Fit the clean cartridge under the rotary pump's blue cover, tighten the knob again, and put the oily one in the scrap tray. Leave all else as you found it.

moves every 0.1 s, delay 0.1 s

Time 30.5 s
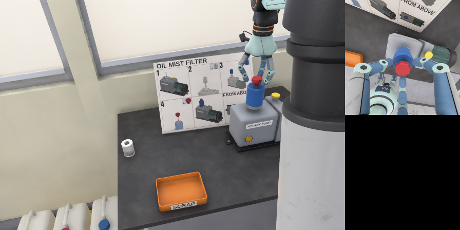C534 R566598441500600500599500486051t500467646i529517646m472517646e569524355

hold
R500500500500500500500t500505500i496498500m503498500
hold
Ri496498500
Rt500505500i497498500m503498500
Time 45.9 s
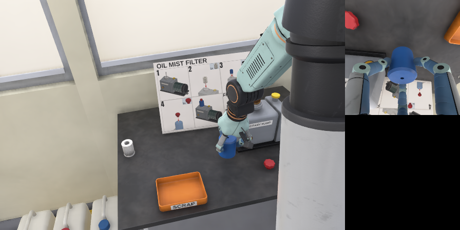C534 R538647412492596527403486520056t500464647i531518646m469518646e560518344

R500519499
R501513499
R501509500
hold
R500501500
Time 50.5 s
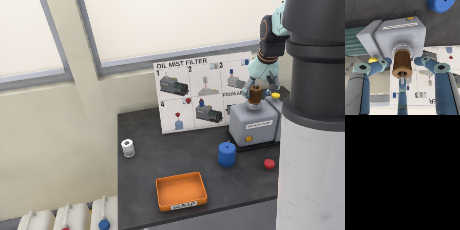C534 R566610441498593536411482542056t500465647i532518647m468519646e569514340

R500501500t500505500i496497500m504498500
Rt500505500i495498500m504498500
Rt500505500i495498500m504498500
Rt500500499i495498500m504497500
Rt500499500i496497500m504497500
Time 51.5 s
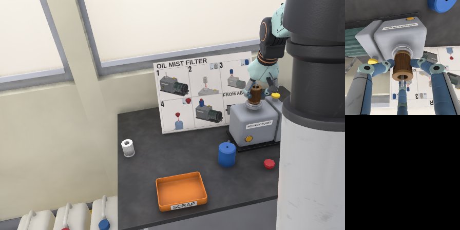C534 R566610441498593536411482542039t500473646i524514646m476514646e569514339

R500469500m512492495
R500464500
R500465500
R500474500
R500484500
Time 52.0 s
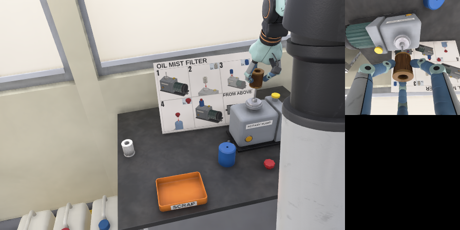C534 R566594441498593536411482542038t500474646i524514646m476514646e569512335

R500493500
hold
hold
R498496498499498500500
R494492495499497500500
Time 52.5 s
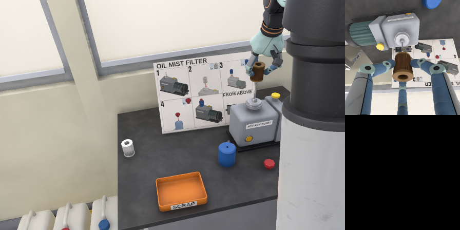C534 R566590441498593535411482542038t500474646i524514646m476514646e569511333

R484491487499495499500
R473493479499493499500
R464496472499492500500
R459499467499491500500
R459502466498491500500
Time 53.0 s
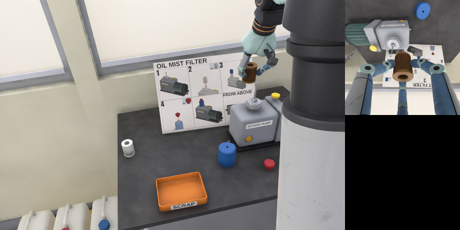C534 R553586430495594534406484531038t500474646i524514646m476514646e568508323

R458505466498490500500
R457508466498489500500
R457510467498489500500
R459512468499489501500i487491494
R460516468499489501500
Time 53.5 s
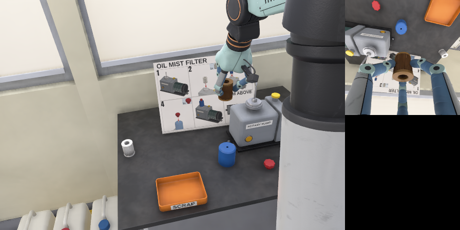C534 R532590412491595530402486515038t500474646i524514646m476514646e569506315

R461520468499488501500
R462525470499487500500
R464530472499487501500
R466534474499487501500
R470540477499487501500
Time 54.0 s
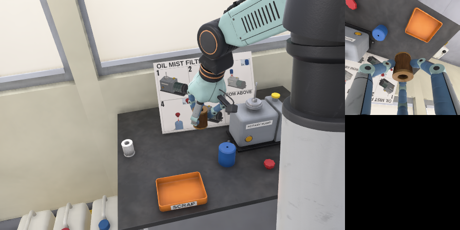C534 R512602395484595527401486492038t500474646i524514646m476514646e570506315

R475544481499487501500
R480549485500487501500
R484551488500488501500
R489553492500489502500
R493554495501490502500
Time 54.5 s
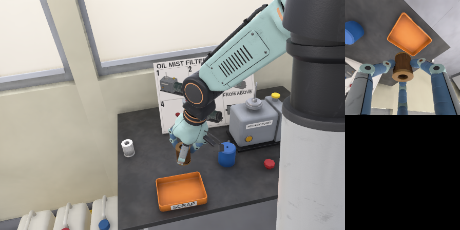C534 R498629384477595521407485467038t500474647i524514646m476514646e557511328

R497550498501493501500
R500544499500496500500
R501533500500498500500
R501523500
R500515500
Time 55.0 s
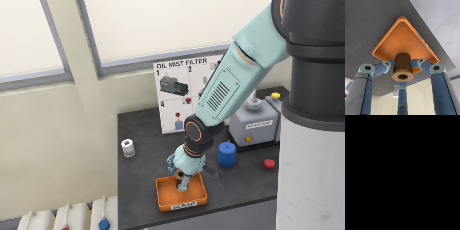C534 R497651383474595519410484458038t500474647i524514646m476514646e548518339

R500510500
R500505500
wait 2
Rt500506498i494495498m506496498
R500501500t500499500i500499500m501500500
Rt500498500i502501500m498501500
Rt500496500i503502500m497502500
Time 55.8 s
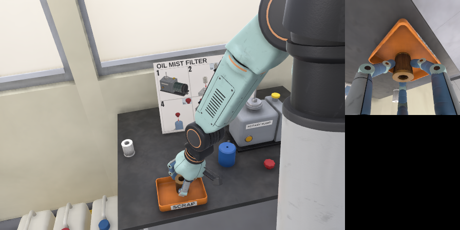C534 R497655383474595519411484458041t500472647i525515646m475515646e546520341

Rt500488500i509505500m491505500
Rt500484500i513508500m486507500
Rt500488500i510505500m490505500
Rt500495500
hold
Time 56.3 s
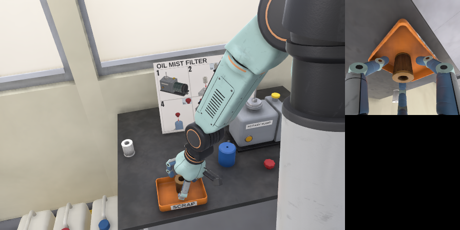C534 R497656383474595519411484458069t500457647i537521646m463521646e545520341

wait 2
R500499500
hold
R500499500
R500496500
R500491500
R500481500
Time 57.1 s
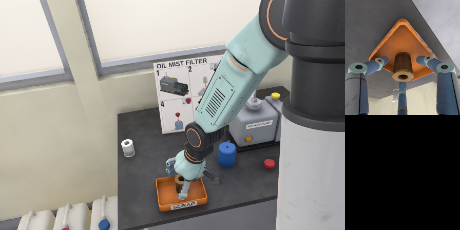C534 R497655383474595519411484458070t500457647i537521646m463522646e546520341

R500469500
R493465507500501501500m500500501
R480471520501503501500
R468481531501504501500
R462491537501504501500
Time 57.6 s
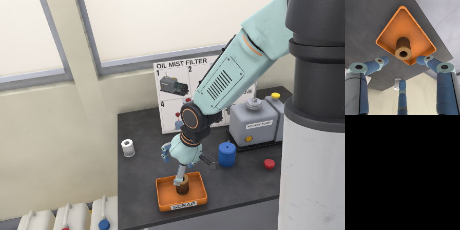C534 R493640387473594520410483460070t500457647i537521646m462522647e551515334

R460497538501503501500
R460500538501503501500
R461500539502504501500
R460500540502504502500
R460500539502503502500
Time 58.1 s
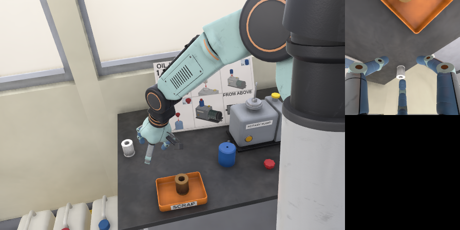C534 R469638409474594524407483467070t500457647i537521646m463522647e535529347

R460501538502503502500
R463503535502503502500
R468507531502503502500
R477510523
R487512513501502501500
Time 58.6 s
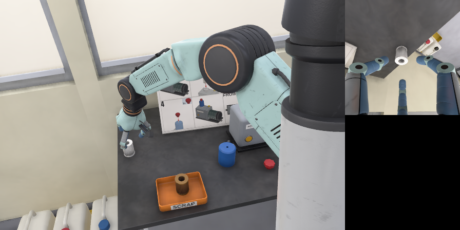C534 R450639426473593527406481471070t500457647i537521646m463522647e524544355

R495509505
hold
R500501500
hold
hold
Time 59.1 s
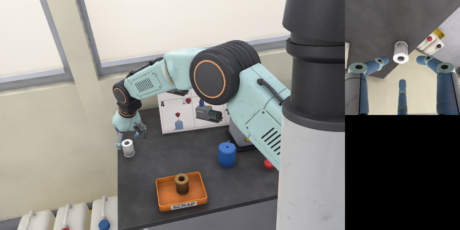C534 R446643429473592528406481473070t500457647i537521646m463522647e521549357

R500503502t500505500i496498501m505497500
R500507504
R500514505t500505500i496498500m505497500
R500520505t500505500i495498500m505497500
R499523503t500505500i495497500m505497500
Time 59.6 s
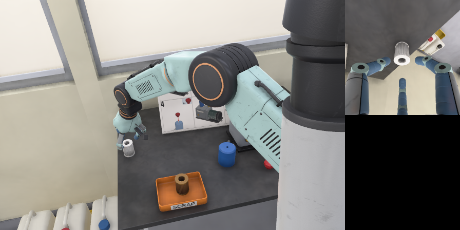C534 R446646431473592528406481473061t500462647i534519647m467519647e521552358

R500523501t500505500m505497500
R500517500t500505500i495497500m505497500
R500511500t500505500i495497500m505497500
Rt500505500i495497500m505497500
Rt500505500i495497500m505497500
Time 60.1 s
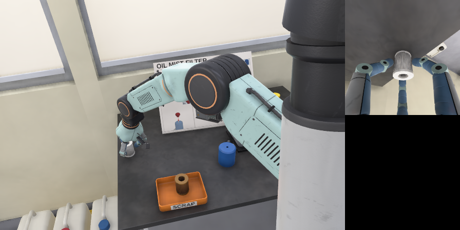C534 R446657431473592528406481473044t500470647i527515647m474515647e519557361

Rt500501500i499499500m502499500
Rt500504498i493496497m507496497
Rt500508497i488493495m512493495
Rt500512495i485492493m515492493
R500496500
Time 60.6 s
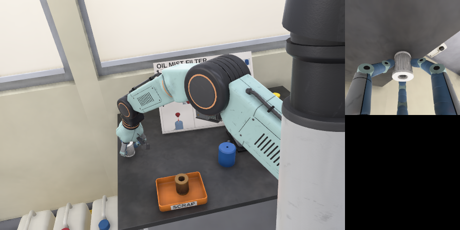C534 R446657431473592528406481473039t500472646i525514646m477513646e519557361

R500491500t500511496m513493494
R500483499i486492494m512493495
R500478499
R500482500
R500488500
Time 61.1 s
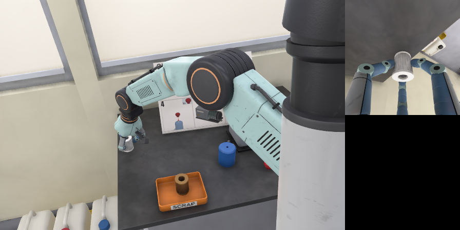C534 R446649431473592528406480473038t500473646i525514646m478512646e520554359

R500494500
hold
hold
hold
R505494501500501500500
R511488501500502500500
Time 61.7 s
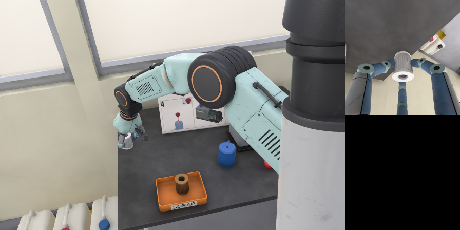C534 R447646431473592528406481473038t500473646i525514646m478512646e521551359

R517481501500503500500
R522476500499504500500
R529470501498506499500
R535465502498507499500i486491494m512494495
R539462502499507499500
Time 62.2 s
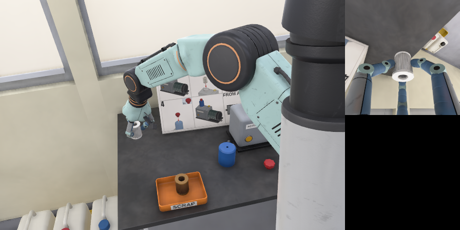C534 R459633432476593529404481481038t500473646i525514646m478512646e528542356

R539463502499507499500
R541463502499508499500
R542465502498508499500
R542467502498508499500
R543468503499508499500
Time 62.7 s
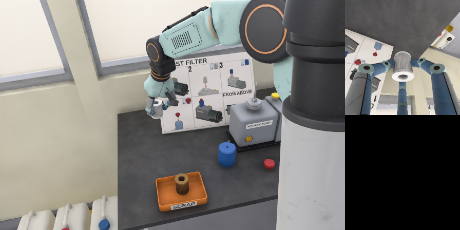C534 R481613434481593530402481495038t500472646i525514646m478513646e542527350

R545470503499508499500
R547471502499508499500
R547473502499508499500
R548475503499508499500
R548477503500508499500
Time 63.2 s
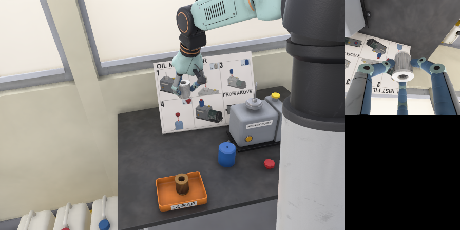C534 R506597436486594532402482510038t500473646i525514646m478513646e554518342

R549479503500508499500
R550482503499508500500
R552484503499508499500
R552487503500508499500
R553489503500508499500
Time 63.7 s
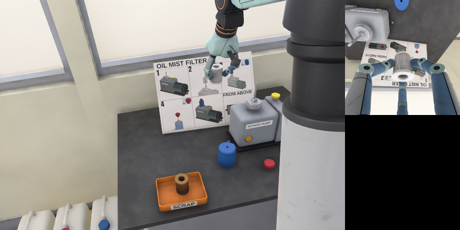C534 R534587439491594533405482525038t500473646i525514646m478513646e563513336

R554493503500508499500
R553497503500508499500
R547506502500508499500
R540515502501507499500
R524526502501505499500
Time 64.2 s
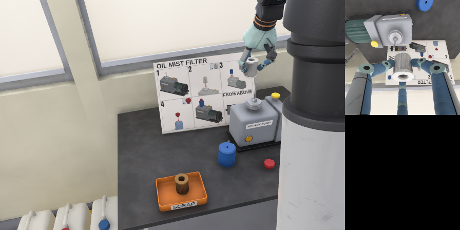C534 R564588441496594534410482540038t500473646i525514646m478513646e569512334

R508533501500503500500
R501535500
R500534500
R499528500
R499520500
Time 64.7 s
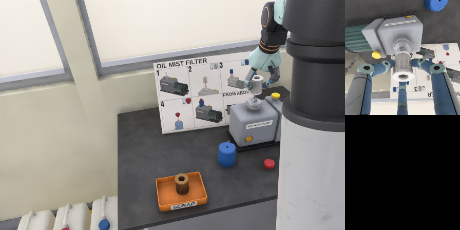C534 R566605442497594534411482542038t500472646i525514646m478513646e569514339

R500516500i486490494m511493496
R500514500
R500511500
R500510499
R500506500
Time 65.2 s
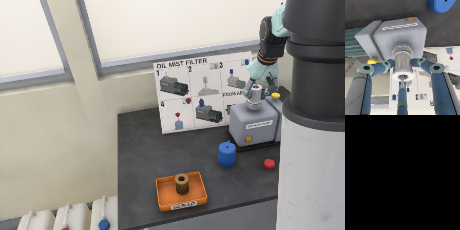C534 R566612441497594534411482542039t500472646i525513646m478513646e569515341

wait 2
Rt500505498i493495497m506497498
Rt500500501i499500500m500500501
R499502500t500498500i502501500m498501500
Rt500496500i504502500m496502500
Rt500490499i509505500m489507499
Rt500475499i519511500m479513499
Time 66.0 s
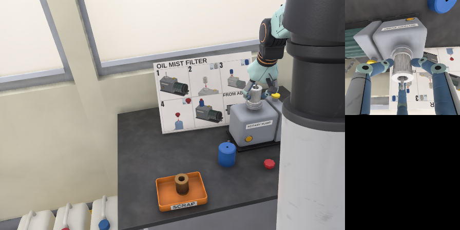C534 R566613441497594534411482542045t500469646i528515646m475514647e569515341

Rt500481500i515510500m483511500
Rt500489500
hold
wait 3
R500499500
hold
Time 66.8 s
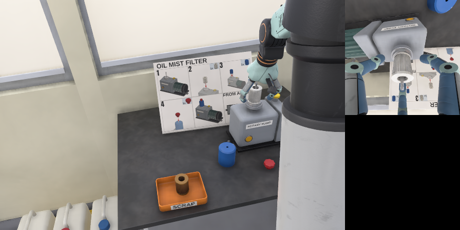C534 R566613441497594534411482542086t500449646i544526646m456526647e569515341

R500496500
R500491500
R500482500
R500472500
R498464497
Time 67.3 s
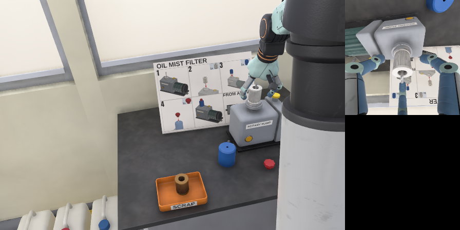C534 R566608441497594534411482542086t500449646i544526646m456526647e569514340

R493459492500498499500
R483468484499497499500
R471487472499496500500
R465505466499495500500
R465516464498495500500
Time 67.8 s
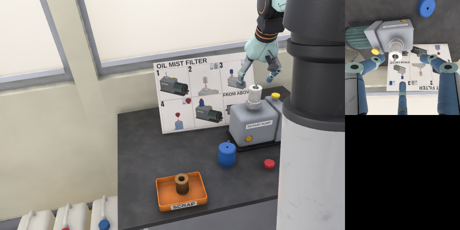C534 R557593432497594534409483538086t500449646i544526646m456526647e568509326

R468524469498495500500
R471534473498494500500
R477541477499494500500
R482546482499494500500
R487549487498494500500
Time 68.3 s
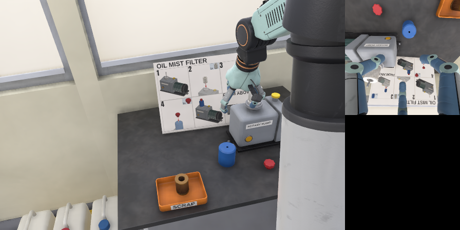C534 R543607417495595532406485530086t500449646i544526646m456526647e567508322

R491551492498495501500
R494548495499496501500
R497542497500496500500
R499532498500497500500
R500521499
